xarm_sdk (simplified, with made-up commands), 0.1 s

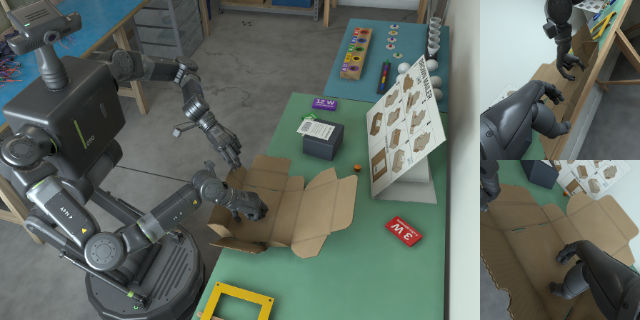R 552 -8 817, 0 0 -100, 85 53 0, 46, tips 14 15 124, 24 76 125, 6 77 125, -10 40 66, -22 39 60. L 442 150 864, 43 -9 -90, -71 58 -40, 45, tips 15 -17 124, 24 -77 126, 6 -77 125, -10 -40 66, -22 -39 59. Base. Camera 873 -703 1825, -30 64 -70, 94 34 -9
right.set_servo_cartesian([552.4, -7.6, 817.3, 179.8, 0.0, 121.7])
right.set_gripper_position(409)
right.move_thumb(14.4, 15.2, 124.3)
right.move_index(23.6, 76.3, 125.4)
right.move_middle(6.5, 76.5, 125.2)
right.move_ring(-9.9, 40.2, 66.1)
right.move_little(-21.5, 38.8, 59.8)
left.set_servo_cartesian([441.8, 149.7, 863.8, -155.8, 10.8, -124.7])
left.set_gripper_position(398)
left.move_thumb(15.0, -16.6, 124.1)
left.move_index(23.9, -76.5, 125.6)
left.move_middle(6.3, -76.5, 125.1)
left.move_ring(-9.8, -39.9, 66.2)
left.move_little(-21.6, -39.4, 59.4)
base.move(0.0, 0.0, 0.0)

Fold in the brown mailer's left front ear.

right.set_servo_cartesian([550.3, -9.3, 804.5, 180.2, 0.1, 121.7])
right.set_gripper_position(383)
right.move_thumb(15.4, 20.2, 124.3)
right.move_index(23.3, 77.0, 125.2)
right.move_middle(6.0, 77.1, 125.2)
right.move_ring(-9.9, 40.2, 65.3)
right.move_little(-21.4, 38.9, 59.8)
left.set_servo_cartesian([462.7, 149.9, 851.2, -158.5, 11.0, -129.2])
left.set_gripper_position(396)
left.move_thumb(15.2, -16.1, 124.0)
left.move_middle(6.3, -76.6, 125.1)
left.move_ring(-9.9, -40.1, 66.2)
left.move_little(-21.3, -39.5, 60.0)
base.move(0.1, 0.0, 0.0)
